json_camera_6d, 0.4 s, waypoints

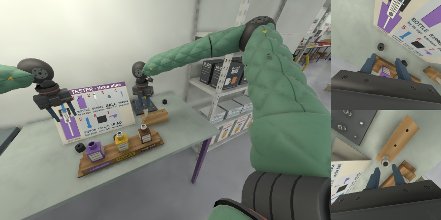R -129 -33 688, 0 82 58, 97 14 -19, 34. L -472 28 525, 0 82 57, 69 -41 59, 54. Base. Camera 540, 0 -82 -58
{"right": {"position": [-0.129, -0.033, 0.688], "rotation": [0.239, -0.558, 0.795, 0.971, 0.141, -0.193], "gripper": 0.034}, "left": {"position": [-0.472, 0.028, 0.525], "rotation": [-0.721, -0.400, 0.566, 0.693, -0.412, 0.591], "gripper": 0.054}, "base": [0.000, 0.000, 0.000]}

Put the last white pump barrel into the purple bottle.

{"right": {"position": [-0.127, -0.030, 0.695], "rotation": [0.239, -0.562, 0.792, 0.971, 0.141, -0.193], "gripper": 0.034}, "left": {"position": [-0.473, 0.028, 0.524], "rotation": [-0.721, -0.400, 0.566, 0.693, -0.413, 0.591], "gripper": 0.054}, "base": [0.000, 0.000, 0.000]}
